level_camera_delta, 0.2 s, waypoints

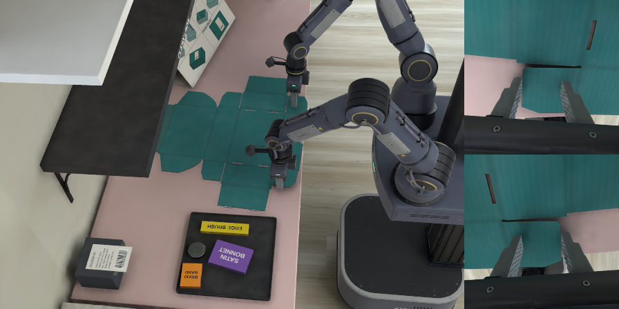R 113 1389 1327, -1 100 -7, 19 7 98, 47. L 47 1388 991, 1 100 7, 19 -7 98, 48. Base. Camera 1412, -6 78 62, 100 7 0

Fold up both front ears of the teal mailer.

R512496504499495501499 L532496509503495500498 B500500500
